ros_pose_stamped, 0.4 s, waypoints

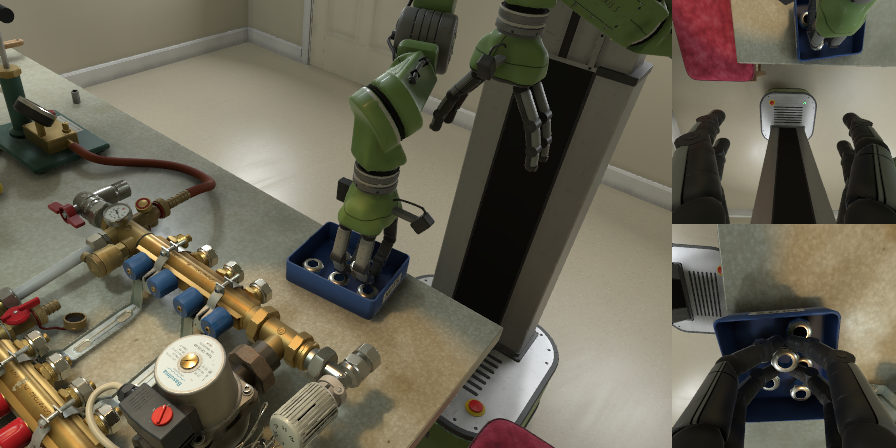R 478 -33 797, -1 0 -100, 100 9 -1, 1, tips 19 -7 146, 18 10 146, -18 12 146, -18 -12 146. L 315 41 986, 0 0 -100, 0 -100 0, 126, tips 18 74 147, 18 -74 147, -18 -74 147, -18 74 147. Camera 1016 291 1338, -66 -46 -60, -63 77 9
right_pose: {position: {x: 0.4780, y: -0.0332, z: 0.7966}, orientation: {x: -0.674, y: -0.739, z: 0.002, w: 0.002}}
right_gripper: {position: 0.0009}
right_thumb: {thumb_x: 0.0188, thumb_y: -0.0070, thumb_z: 0.1459}
right_index: {index_x: 0.0184, index_y: 0.0099, index_z: 0.1457}
right_middle: {middle_x: -0.0184, middle_y: 0.0122, middle_z: 0.1459}
right_ring: {ring_x: -0.0184, ring_y: -0.0120, ring_z: 0.1459}
left_pose: {position: {x: 0.3154, y: 0.0411, z: 0.9861}, orientation: {x: 1.000, y: 0.000, z: -0.001, w: 0.001}}
left_gripper: {position: 0.1261}
left_thumb: {thumb_x: 0.0184, thumb_y: 0.0740, thumb_z: 0.1466}
left_index: {index_x: 0.0184, index_y: -0.0741, index_z: 0.1465}
left_middle: {middle_x: -0.0184, middle_y: -0.0741, middle_z: 0.1465}
left_ring: {ring_x: -0.0184, ring_y: 0.0741, ring_z: 0.1465}

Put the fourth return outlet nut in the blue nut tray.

right_pose: {position: {x: 0.4776, y: -0.0331, z: 0.8048}, orientation: {x: -0.674, y: -0.739, z: 0.002, w: 0.002}}
right_gripper: {position: 0.0071}
right_thumb: {thumb_x: 0.0192, thumb_y: -0.0108, thumb_z: 0.1461}
right_index: {index_x: 0.0184, index_y: 0.0131, index_z: 0.1458}
right_middle: {middle_x: -0.0184, middle_y: 0.0143, middle_z: 0.1462}
right_ring: {ring_x: -0.0184, ring_y: -0.0152, ring_z: 0.1464}
left_pose: {position: {x: 0.3155, y: 0.0409, z: 0.9861}, orientation: {x: 1.000, y: 0.000, z: 0.000, w: 0.001}}
